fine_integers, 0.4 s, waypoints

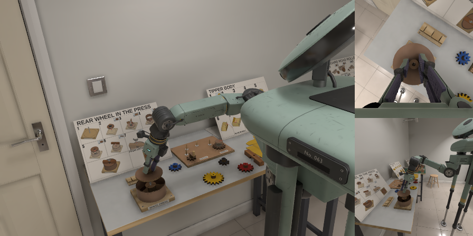R 654 303 142, 33 24 -91, 59 -81 0, 23. Base. Camera -300 536 743, 86 -34 -38, -40 -91 -8
65410,30295,14216,-28063,-9181,-5963,2310,0,0,0

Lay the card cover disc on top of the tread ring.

65321,30248,13907,-28078,-9192,-5915,1791,0,-11,0
